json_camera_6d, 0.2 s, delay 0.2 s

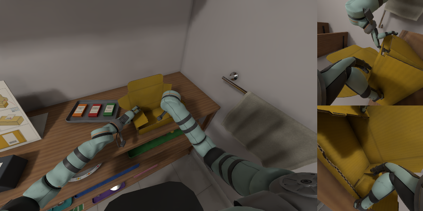R 67 40 656, 37 61 70, -38 -59 71, 81, tips 14 -6 102, 19 91 103, 3 90 105. L -126 52 620, 20 -3 98, -58 80 14, 62, tips 12 -1 104, 18 -77 106, 3 -75 105. Base. Head -13 43. Camera 1420, 2 -68 -74
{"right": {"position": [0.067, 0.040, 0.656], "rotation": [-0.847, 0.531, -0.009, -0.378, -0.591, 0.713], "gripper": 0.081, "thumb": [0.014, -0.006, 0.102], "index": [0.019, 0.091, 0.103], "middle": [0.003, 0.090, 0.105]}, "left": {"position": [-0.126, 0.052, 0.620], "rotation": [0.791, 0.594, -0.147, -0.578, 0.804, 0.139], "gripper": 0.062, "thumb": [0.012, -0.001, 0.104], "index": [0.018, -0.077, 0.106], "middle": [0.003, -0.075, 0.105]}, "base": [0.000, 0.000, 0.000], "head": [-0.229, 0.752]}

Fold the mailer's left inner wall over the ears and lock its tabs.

{"right": {"position": [0.068, 0.042, 0.657], "rotation": [-0.839, 0.545, -0.004, -0.380, -0.580, 0.720], "gripper": 0.069, "thumb": [0.014, -0.006, 0.102], "index": [-0.001, 0.088, 0.100], "middle": [0.021, 0.085, 0.104]}, "left": {"position": [-0.126, 0.052, 0.621], "rotation": [0.792, 0.593, -0.148, -0.577, 0.805, 0.139], "gripper": 0.047, "thumb": [0.012, -0.007, 0.105], "index": [0.017, -0.074, 0.106], "middle": [0.003, -0.074, 0.105]}, "base": [0.000, 0.000, 0.000], "head": [-0.229, 0.752]}
